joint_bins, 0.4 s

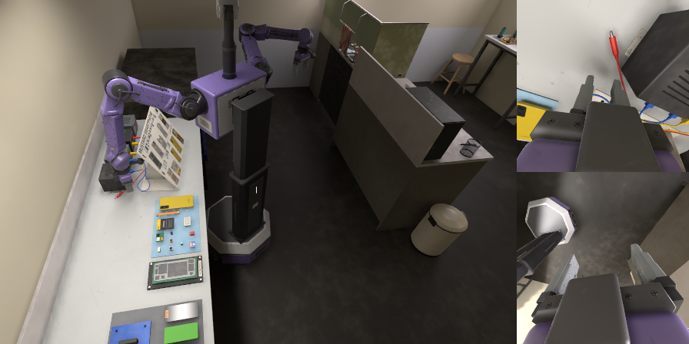R joints 112 20 -106 116 -146 107 8, 77 -613 325, 0 0 -100, 0 -100 0, 94. L joints 161 47 -66 121 37 -12 -31, 175 559 58, 9 -1 -100, 96 -28 8, 32. Torso joints 831. Base. Camera -898 846 1154, 46 -54 -71, -72 -69 6

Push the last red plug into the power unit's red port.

128 129 128 128 128 128 128 255 106 126 137 107 153 106 181 88 128 128 128 128
